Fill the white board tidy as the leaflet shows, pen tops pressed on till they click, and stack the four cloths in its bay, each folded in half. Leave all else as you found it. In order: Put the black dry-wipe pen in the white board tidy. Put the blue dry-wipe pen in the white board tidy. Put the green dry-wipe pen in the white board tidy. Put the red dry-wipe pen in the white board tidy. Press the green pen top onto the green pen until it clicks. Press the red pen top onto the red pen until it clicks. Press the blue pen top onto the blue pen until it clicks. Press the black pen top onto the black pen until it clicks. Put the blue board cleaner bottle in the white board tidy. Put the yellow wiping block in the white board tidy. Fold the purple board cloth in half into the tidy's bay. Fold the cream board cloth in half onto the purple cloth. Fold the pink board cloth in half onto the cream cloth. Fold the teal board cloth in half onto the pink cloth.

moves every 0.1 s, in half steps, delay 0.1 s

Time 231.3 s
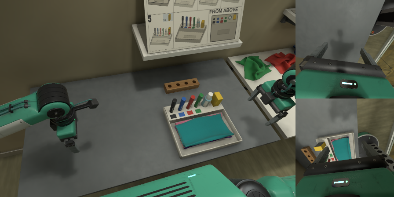C555 R623648339500600500526500403108e671634271 L446654313500600499526499403110e364616272

hold
hold
hold
hold
hold
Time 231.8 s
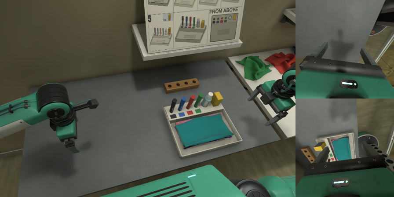C555 R623648339500600500526500403108e671634271 L446654312500600499526499403110e364616272

hold
hold
hold
hold
hold
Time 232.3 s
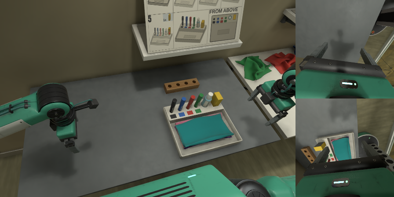C555 R623648339500600500526500403108e671634271 L446654312500600499526499403110e364616272

done
